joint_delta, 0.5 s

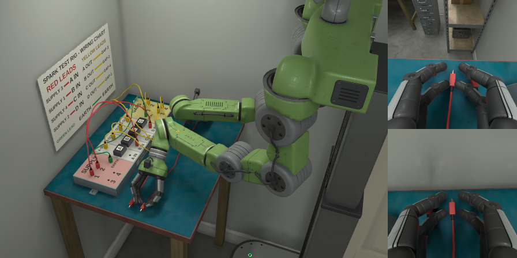R joints -15 -18 66 41 -5 -125 -125, 469 -289 28, -1 -76 -65, -100 1 0, 19, tips 18 -18 147, 18 17 147, -18 18 147, -18 -17 147. L joints -22 -11 64 33 2 -133 -114, 476 229 28, -1 77 -64, 100 0 -1, 19, tips 18 18 146, 18 -17 147, -18 -12 146, -18 12 145. Torso joints 744. Base. Camera 20 1010 1092, 26 -72 -64, -93 -36 2

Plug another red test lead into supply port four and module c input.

R500500500500500500500501t500500500i500501500m500500501 L500500500500500500500501t500500500i500500500m500515493r500485493
